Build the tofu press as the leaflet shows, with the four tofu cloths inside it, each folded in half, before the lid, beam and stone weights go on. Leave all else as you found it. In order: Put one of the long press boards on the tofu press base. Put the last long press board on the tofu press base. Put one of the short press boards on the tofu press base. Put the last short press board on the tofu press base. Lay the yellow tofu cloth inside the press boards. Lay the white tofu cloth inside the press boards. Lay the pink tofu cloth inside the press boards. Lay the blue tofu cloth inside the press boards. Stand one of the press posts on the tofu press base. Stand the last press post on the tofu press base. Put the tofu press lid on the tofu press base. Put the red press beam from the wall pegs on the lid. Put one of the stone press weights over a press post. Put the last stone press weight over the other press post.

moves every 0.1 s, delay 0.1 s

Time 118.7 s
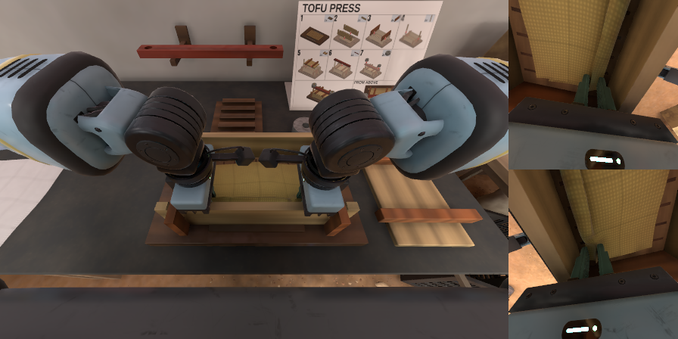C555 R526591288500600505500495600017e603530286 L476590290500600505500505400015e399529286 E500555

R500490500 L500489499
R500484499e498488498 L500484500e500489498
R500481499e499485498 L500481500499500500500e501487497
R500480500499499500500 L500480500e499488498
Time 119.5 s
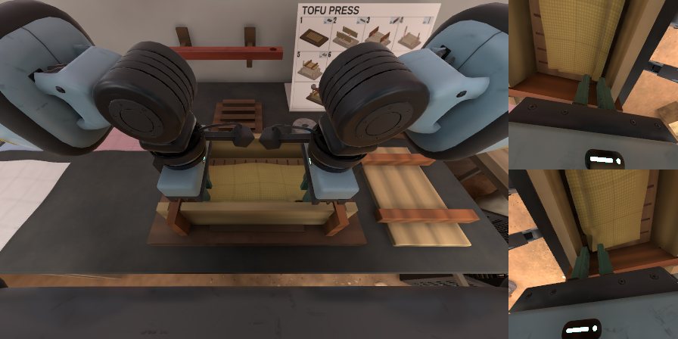C555 R526579288500600504499496600017e603524285 L476579290501600504500504400015e398522285 E500555

R500479504498500500507 L500479504499500500508
R500479507498500500500 L500479508498500500500
R500480509498500500504 L500480509497500500503
R499484508498500500500 L500484508
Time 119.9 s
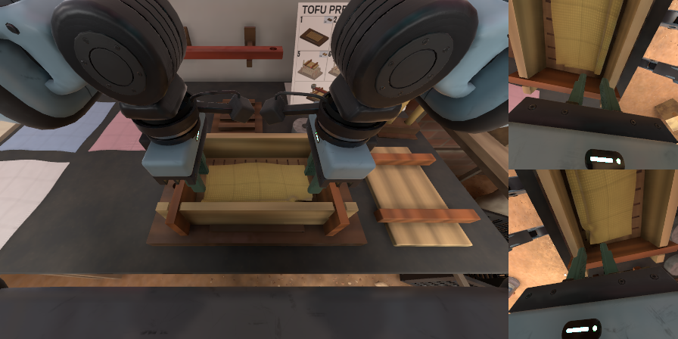C555 R526569290500600502499498600027e603519284 L476569292501600502500502400027e399518284 E500555

R499489506 L500489506499500500500
R500494503 L500494503
hold
hold
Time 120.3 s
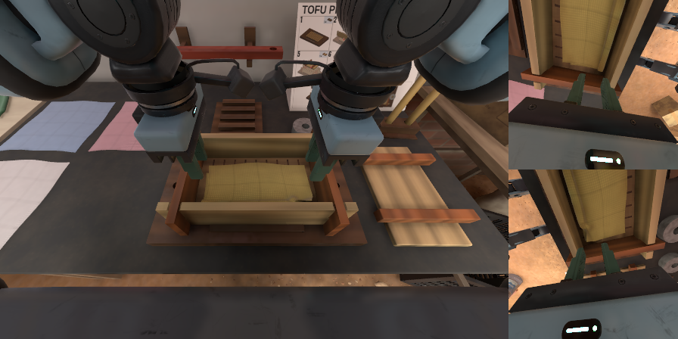C555 R526564293500600500499500600031e602517284 L476564294501600500500500400030e399516284 E500555

hold
R500505499499500499497 L500506498500500500497
R500511497497500499493e501502501 L500512496
R500518495496500500500 L499518493500500500497
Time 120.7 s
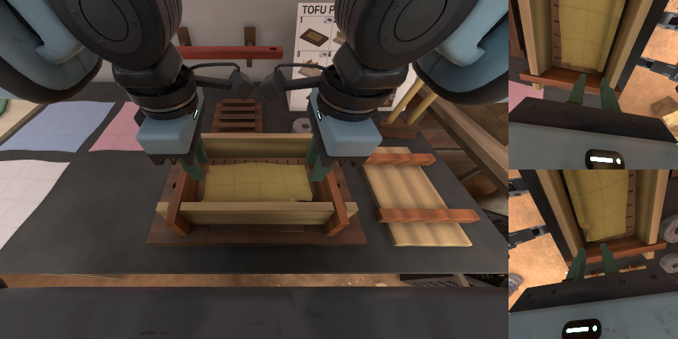C555 R526565292501600499499501600024e602518285 L476566294501600500500500400027e399517284 E500555

R500522494496500500500 L500522491500500500495
R500522494496500500500 L500522492
R500518497 L500519495
R500516498 L500516498
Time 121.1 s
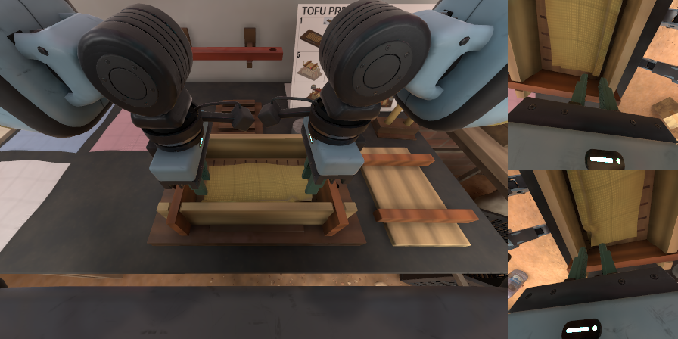C555 R526575290501600494499506600024e602523286 L476575291501600500500500400022e399521285 E500555

R500515498 L500515499
R501514499 L500515500
R501514500 L500516500e501505501
R500515499 L501516500
